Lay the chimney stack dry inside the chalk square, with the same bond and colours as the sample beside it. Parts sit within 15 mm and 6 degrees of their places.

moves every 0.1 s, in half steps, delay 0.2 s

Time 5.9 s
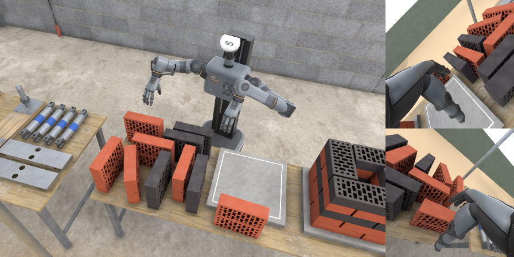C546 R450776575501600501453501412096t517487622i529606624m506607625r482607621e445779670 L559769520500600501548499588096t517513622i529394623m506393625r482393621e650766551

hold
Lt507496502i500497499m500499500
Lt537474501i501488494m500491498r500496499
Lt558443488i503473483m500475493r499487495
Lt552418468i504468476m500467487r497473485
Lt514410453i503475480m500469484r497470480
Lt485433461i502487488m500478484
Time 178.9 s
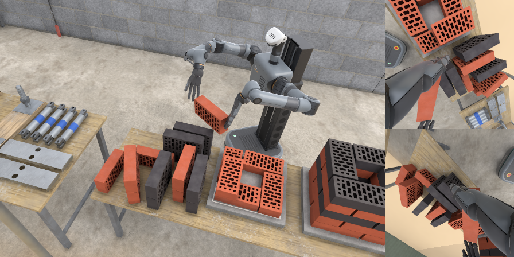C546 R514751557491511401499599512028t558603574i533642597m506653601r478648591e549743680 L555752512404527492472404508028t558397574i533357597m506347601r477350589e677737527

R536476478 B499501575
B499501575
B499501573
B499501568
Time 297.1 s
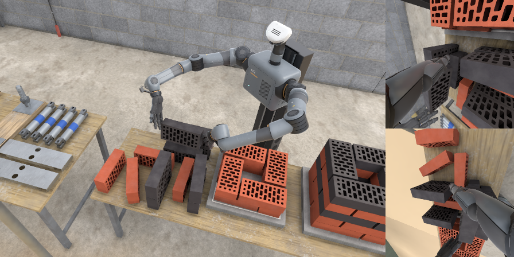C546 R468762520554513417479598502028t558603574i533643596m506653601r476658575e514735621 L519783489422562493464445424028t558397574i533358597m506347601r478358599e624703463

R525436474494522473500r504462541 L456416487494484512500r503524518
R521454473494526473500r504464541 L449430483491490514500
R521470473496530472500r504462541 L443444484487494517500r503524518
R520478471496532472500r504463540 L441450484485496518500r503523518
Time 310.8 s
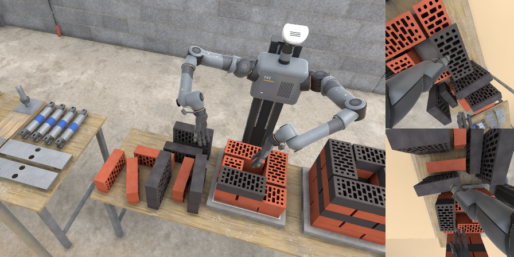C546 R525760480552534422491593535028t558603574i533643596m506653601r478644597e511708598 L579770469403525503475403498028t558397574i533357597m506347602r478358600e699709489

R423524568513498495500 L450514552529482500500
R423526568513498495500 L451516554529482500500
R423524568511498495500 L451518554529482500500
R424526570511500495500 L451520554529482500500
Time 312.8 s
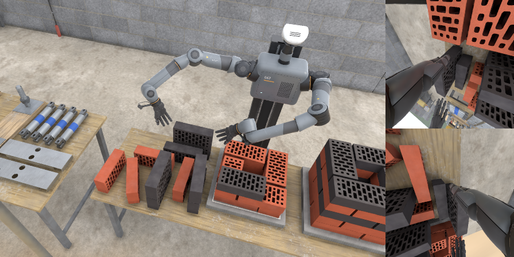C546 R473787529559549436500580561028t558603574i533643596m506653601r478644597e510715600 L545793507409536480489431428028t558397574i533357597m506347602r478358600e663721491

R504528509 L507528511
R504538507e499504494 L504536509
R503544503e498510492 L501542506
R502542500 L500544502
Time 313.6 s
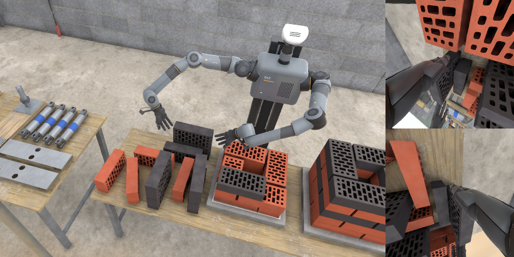C546 R475800530559548435503579561028t558603574i533643596m506653601r478644597e509719598 L544805509409534478492431428028t558397574i533357597m506347602r478358600e661730493

R539500475500508490500 L460490497503488505500
R543500474499510488500r501494508 L459488501504486507500r500502503
R538498477499514486500r501488517 L466486502504484507500r501504506
R531492481m500500501r502484523 L470482505506482507500r501507510
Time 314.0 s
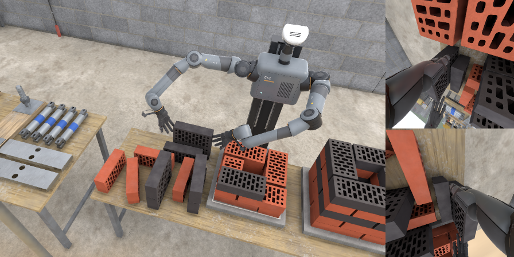C546 R479800525559548435503579561029t558603574i533643596m506654599r477656578e509718598 L539805507409535477492432427028t558397574i533357597m506347601r477347585e658732494

R529484481501518485500m500499502r502481527 L473474506508480508500m500501501r501509512
R527476482m500498503r502479529 L474464504510478510500r501510515
R527470482503520485500m500496505r503477530 L477460499r501512516
R529474481m500496505r503476531 L479464499512474510500m500503504r502513518
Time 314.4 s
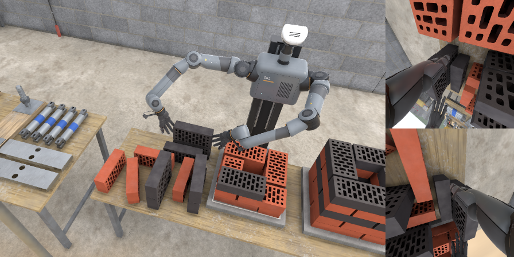C546 R479799525560547435502579561030t558603574i533643596m506656598r477657576e509717599 L537804507409535479490431428029t558397574i533357597m506345599r477346582e657732494

Rm500495506r503474533 L478472501m500504504r502515519
R527490484r503472533 Lm500504504r502516520
Lr502516520
Rm500497503r504469534 Lm500503503r502516520
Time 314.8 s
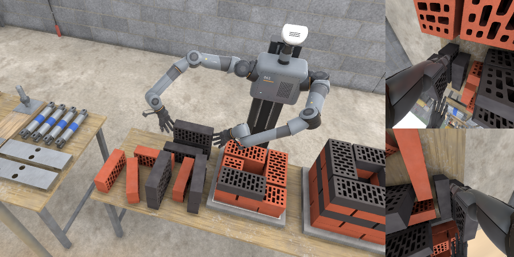C546 R479797524560548436502579561028t558603574i533643596m506653602r477655580e509717598 L538801507409535480489431428029t558397574i533357597m506347600r477347584e657730494

Rr504467534 Lm500503504r502517520
R533490482r504465535 Lm500503504r502518520
Rr504464534 Lr502518521
Rm500501500r504463534 Lm500502502
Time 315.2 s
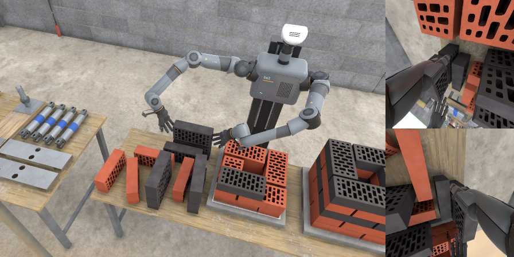C546 R479797524560548436501579561027t558603574i533643596m506651604r477653584e509717598 L538801506409536480489431428028t558397574i533357597m506348602r477348586e658730494

Rm500502498 Lr502518521
Rm500502497r504465531 Lm500504505r502520523
Rm500503496 Lr503522525
Rm500503496 Lm500506507r503524527
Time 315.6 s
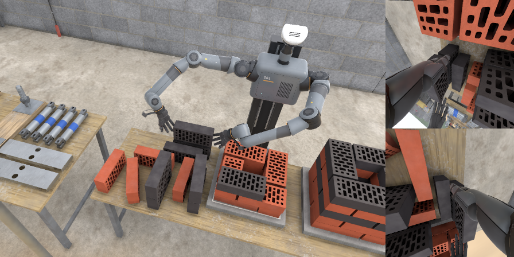C546 R479797524560549437501579561027t558603574i533643596m506651605r477650589e509717598 L538802506409536481488431429029t558397574i533357597m506345598r477346582e657730494

Lm500506507r503526528
Rm500502498 Lm500507507r503527529
Lr503528529
Lm500506506r503529530
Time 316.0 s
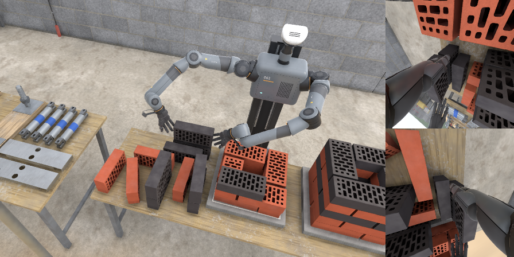C546 R479797524560549437500579562027t558603574i533643596m506651604r477650589e509717598 L538802507409536481488431429029t558397574i533357597m506346600r477347584e657730494

R533478482m500502497 L474464502m500505506r503531530
R533458482m500502497 L474444502m500504505r504531530
R534438480500522482500 L478424503515468511500m500504505r504532530
R536424478500520482500m500502498 L484412503515466511500m500503503
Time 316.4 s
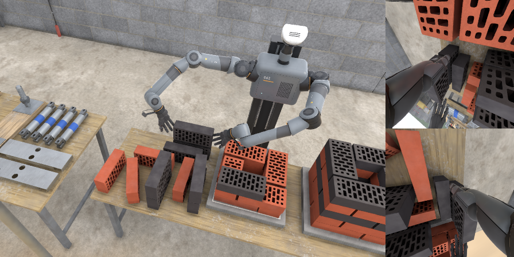C546 R478795524560549437500579562028t558603574i533643596m506653602r477650589e510715599 L538800506409536481487431429027t558397574i533357597m506349603r477349587e658727493

R542420470498514484500 L493410504514460507500
R550422460495510485500 L500414502513454503500m500502502
R560430450493504485500m500501498 L509424504514450499500m500499500r503530526
R569440443491498486500 L517434504514444497500m500499499
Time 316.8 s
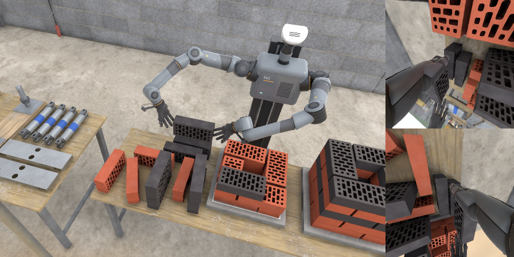C546 R480781522563549439497580560029t558603574i533643596m506654601r477650589e510711600 L542786506411539476489432428026t558397574i533357597m506352607r478351591e660711493

R575446442491494486500m500500499 L519442504513442495500m500496496r503530526
R578448444490494484500m500499501 L519444502515440493500m500495494r503531525
R580448443490494484500 L519444504515438495500m500496495r503531525
R580450447492492483500 L517444504513438495500m500496495r503531525
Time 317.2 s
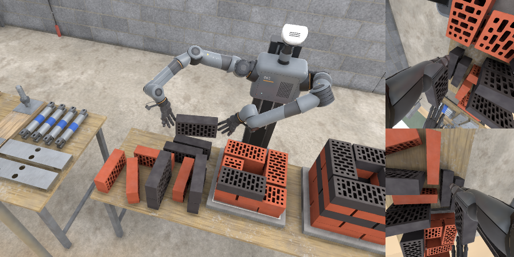C546 R490769511573545449483585550029t558603574i533643596m506654600r477650589e510711597 L552777508425552459496434425027t558397574i533357597m506349605r478353594e659688501

R581450451494492481500 L515446503513438495500
R580452453494494481500 L513448501516438497500m500497496r503530523
R580458455494494481500 L509454502516438498500
R581464459495492479500 L509460502514438499500
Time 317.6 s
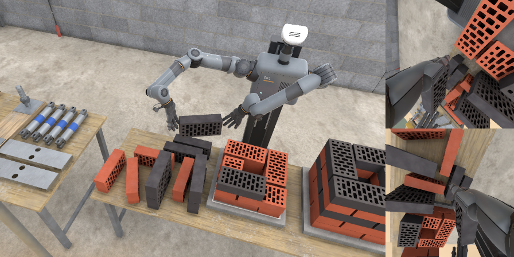C546 R500760502583541461473589537028t558603574i533643596m506653601r477650589e509713591 L562771510445564446504437422028t558397574i533357597m506347602r478357598e658671513

R576472465497494478500 L504466501512440499500m500498498r503527520
R572478472500496480500 L500472498513444501500
R563482480501500479500e501500485 L495474495512448506500r503525518
R556484485505506478500e501500494 L490476492508454508500m500498497
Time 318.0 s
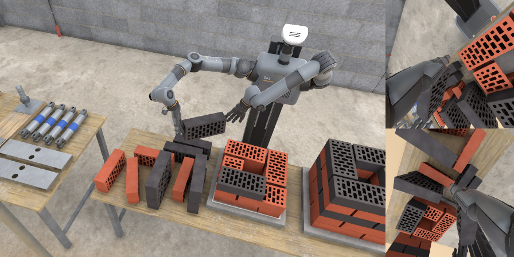C546 R509756495589537473469592524028t558603574i533643596m506653601r477650589e509716584 L569768513464572440512440421028t558397574i533357597m506347603r479360601e655664522

R546486494508512480500 L485478489505462513500m500499498
Lm500500499
R530492508 Lm500501501r502521515
R530492508515518482500 Lr502520514
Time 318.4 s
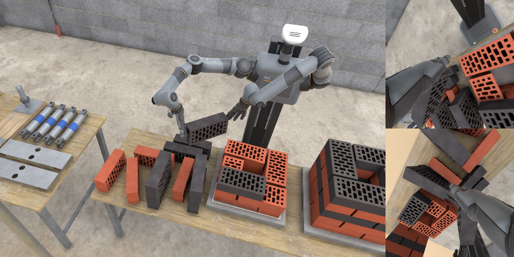C546 R513755491592534479469593517028t558603574i533643596m506653601r477650589e509716582 L572768514475576440516442420029t558397574i533357597m506346600r479362603e655663524

Lr502519514
L476476483500470518500m500501501r502518513
Lr502517513
Lr502516512 B500500504
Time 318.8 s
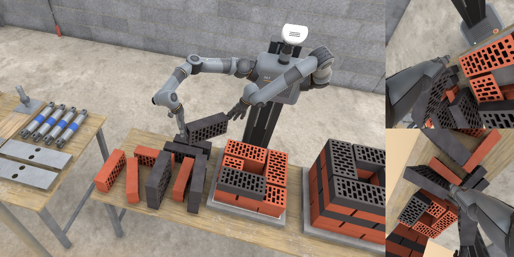C546 R513755491591535479469593517028t558603574i533643596m506653601r477650589e509716582 L572768514475576440517442420029t558397574i533357597m506347601r479361602e654663525

Lr502515512 B501500513
Lr502515512 B502500526
R533490503 L481478478r502514512 B503500537
R535490500 Lr502514512 B504500547
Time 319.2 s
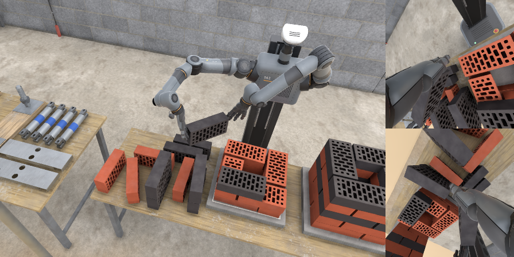C546 R517755487592535482468593516028t558603574i533643596m506653601r477650589e510716577 L574768512477576439520442421028t558397574i533357597m506347602r478358600e657663525

Lr502514512 B505500555
R532490507 Lr502514512 B505500562
R531490509515516484500 B505500568
L483478481 B506500573
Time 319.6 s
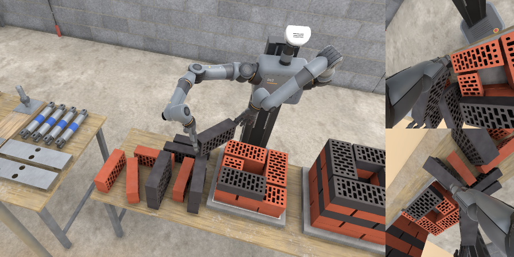C546 R536755466594535497466593512028t558603574i533643596m506653601r477650589e514716554 L588768500487575436533442425028t558397574i533357597m506347602r478355596e668663527

B506500577
B506501579
Lr502517516 B507501580
B507501578
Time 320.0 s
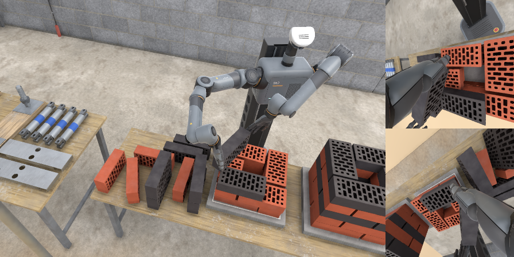C546 R568755443592534519464593504028t558603574i533643596m506653601r477650589e527716524 L611768488502575434549442435028t558397574i533357597m506347602r478355595e682663532

Lr502518516 B506501574
B505500569
B505500564
Lr502518516 B505500556
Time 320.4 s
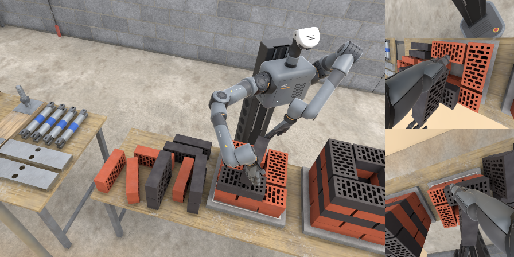C546 R605755428585534539464593495028t558603574i533643596m506653601r477650589e546716497 L636768481517575436562442448028t558397574i533357597m506347602r478355596e695663541

B504500548
B503500538
R510490526 B502500529
L492476475r502518516 B502500517
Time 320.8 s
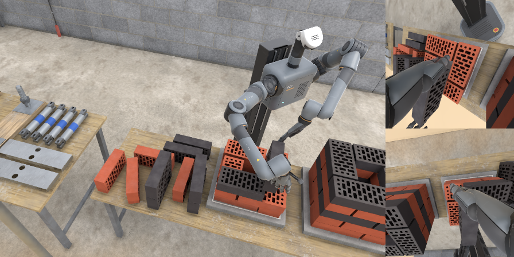C546 R630755423578534552466593490028t558603574i533643596m506653601r477650589e561716482 L654768480526575440570442458028t558397574i533357597m506347602r478355596e703663548

R506490527 L490476474 B501500507
R508490525 L492478473
hold
hold
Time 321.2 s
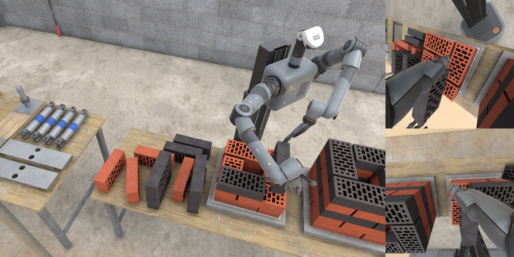C546 R635755422577534554467594489028t558603574i533643596m506653601r477650589e565716480 L656768481528576441571442460028t558397574i533357597m506347602r478355596e704663550

Lr502519517
hold
hold
hold
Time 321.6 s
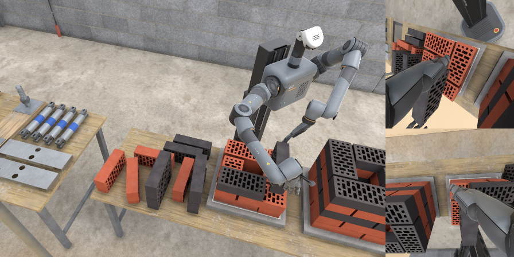C546 R635755422577534554467594489028t558603574i533643596m506653601r477650589e564716480 L656768481528576441571442460028t558397574i533357597m506347602r478356597e704663549

hold
hold
Le508502498
Le526512490
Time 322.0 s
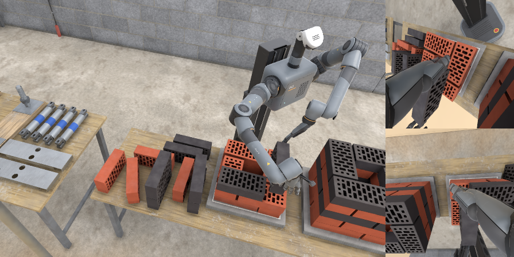C546 R635755422577534554467594489028t558603574i533643596m506653601r477650589e564716480 L656768481528576441571442460028t558397574i533357597m506347602r478356597e704663549

Le532518489
Le532520489
Le534524488
L498478474e534526486
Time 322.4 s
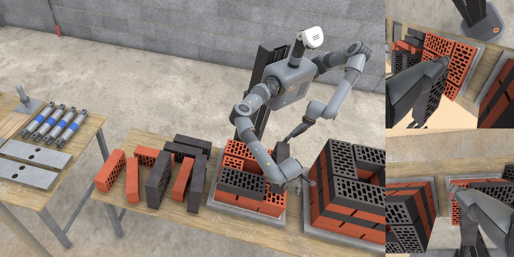C546 R635755422577534554467594489028t558603574i533643596m506653601r477650589e564716480 L656768481528575440571442460028t558397574i533357597m506347602r478356597e712668546

Le534530486
L500480473e534534486
R513502530 L502494473490470512500e524534487
R509518533 L502512473e508522488
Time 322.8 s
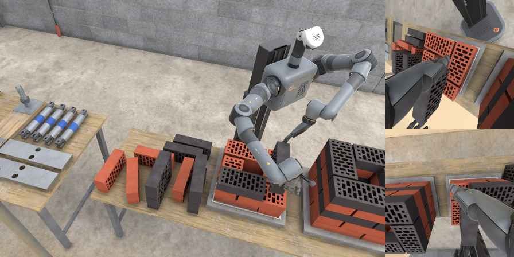C546 R635755422577534554467594488028t558603574i533643596m506653601r477650589e564716480 L656768481528575440571442459028t558397574i533357597m506347602r478356597e722678541

R506540538 L500534473e491514486
R506560538 L498552474
R510568535 L500558471488470511500
R513564532 L501552469
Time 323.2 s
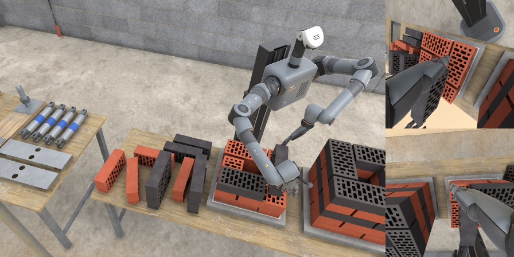C546 R633765424577535554466593487028t558603574i533643596m506653601r477650589e563717481 L656778481528576441571442459028t558397574i533357597m506347602r478356597e723685537

R515550529 L501536469
R515534529 L499518469489470513500
R512520528 L498504472488470511500
R508512527524516497500 L500496473
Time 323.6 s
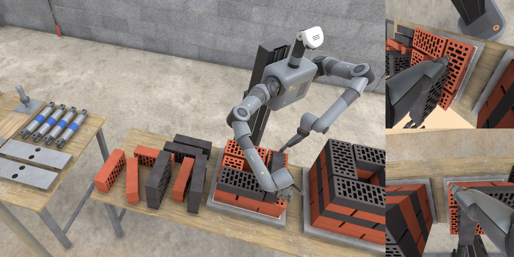C546 R633778424577535554466593487028t558603574i533643596m506653601r477650589e563721481 L656792481528575440570441459028t558397574i533357597m506347602r478356597e720690533

R508508525 L500492473490472510500
R507508523r504465530 L500492473490474508500
R513506524522516497500 L502492473
R520504524r504466529 L508492474490474508500r502516513
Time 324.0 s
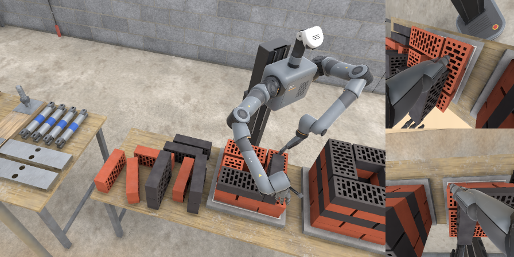C546 R631780423577534554467594488028t558603574i533643596m506653601r478649590e563723480 L657793481530574440569440460028t558397574i533357597m506347602r478357599e718690533

R530502522r503469527 L516492470
R541500519521514495500 L526490468r502516513
R551498517r503468527 L535486465
R559498516 L544486466491476504500
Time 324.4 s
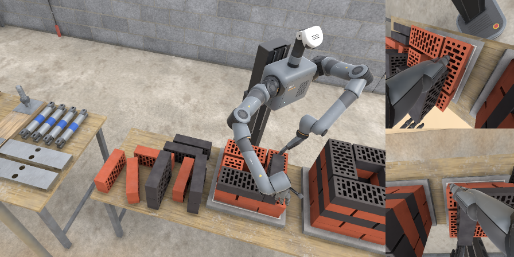C546 R632780423577535554466593489028t558603574i533643596m506653601r478650590e565724479 L658794480529575440570441460028t558397574i533357597m506347602r478355596e720691533

R567500514r503469527 L549490464491476504500
R571504513 L551494462491476504500r502518516
R573508514 L553498462491476504500
R575510516523516491500 L553500462491476504500r502518516
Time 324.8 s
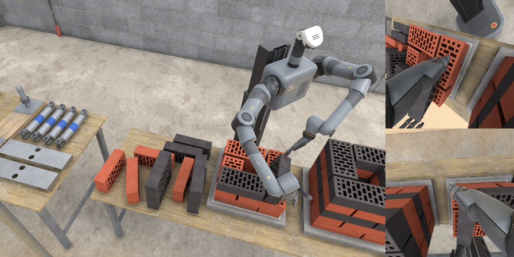C546 R643780420576536554464593488028t558603574i533643596m506653601r477650590e571726475 L669793478529575440572442462028t558397574i533357597m506347602r478355596e728692536

R576512518 L551504462491476504500
R576516520 L549508462491476504500r502518516
R571520523523518493500 L545512463
R564526522 L541516462
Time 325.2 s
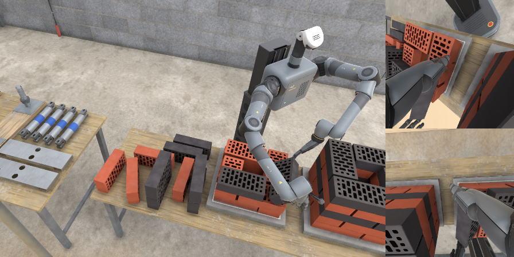C546 R654782418575536555465593488028t558603574i533643596m506653601r477651588e580729471 L678796475528576441572443461028t558397574i533357597m506347602r478356596e735696538

R554524523 L533514464
R545520525 L523510466r502519517
R533512527 L513502468
L504492472
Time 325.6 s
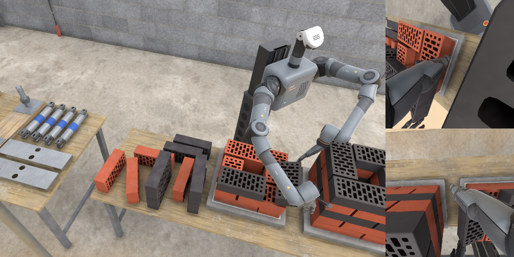C546 R662788416576535555466593487028t558603574i533643596m506653601r477651588e587733469 L685802473528576441572443460028t558397574i533357597m506347602r478355596e739701539

R520498533 Lr502519517
hold
hold
R514498534 L494488475
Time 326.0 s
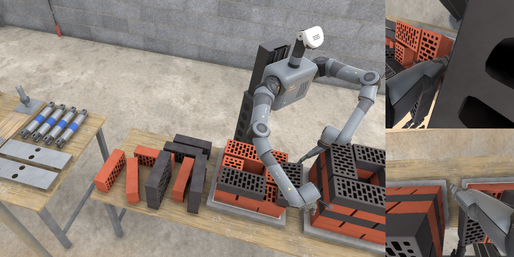C546 R663789416576535555466593486028t558603574i533643596m506653601r477651588e587733469 L686803473528576441571443460028t558397574i533357597m506347602r478357598e739702539

R506500536 L487490476491474506500r502517515
R496502538526518496500 L475492481
R487504542526516496500 L464492486489472505500
R479504542 L454492488
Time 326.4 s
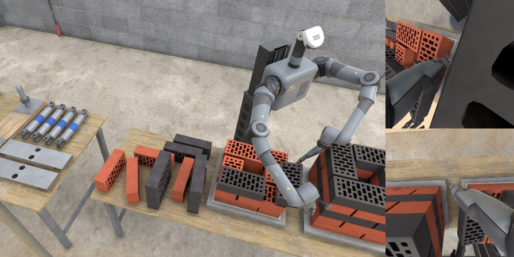C546 R661790417576535555466593487028t558603574i533643596m506653601r477651588e585733470 L684804474527577442572444459028t558397574i533357597m506347602r478358600e739702538

R472506541524514497500 L448496489489472505500
R472508541 L453496490r502515513
R474508539524514497500 L457496489491472504500
R479508533 L465498489
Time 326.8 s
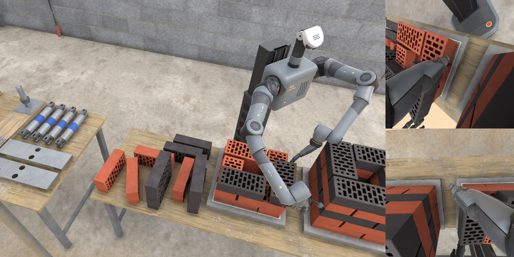C546 R652791420575535556467593487028t558603574i533643596m506653601r477651588e578733472 L675806478528576441572443461028t558397574i533357597m506347602r478358600e732700535

R486510530522514497500 L473500488r502513511
R494510526520512498500 L479502488491478504500r502510508
R498512519518512498500 L486504491492482502500r501508506
R498516511516512498500r503469527 L491510498494486501500r501505503
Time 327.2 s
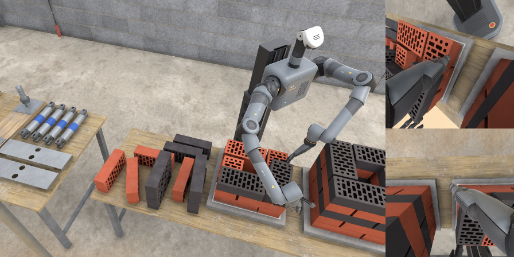C546 R646794421574535557467593486028t558603574i533643596m506653601r478649591e575733474 L671807480530576442573443462028t558397574i533357597m506347602r479365607e727699533

R494518501512510497500r503468525 L494514508498490498500r501502502
R494508493509508496500r503471521 L498506517499494496500r501500500
R495490489507506496500r503474517 L500490529501498496500r500498498
R498458490503506497500r502480511 L502462528501500496500r500494495
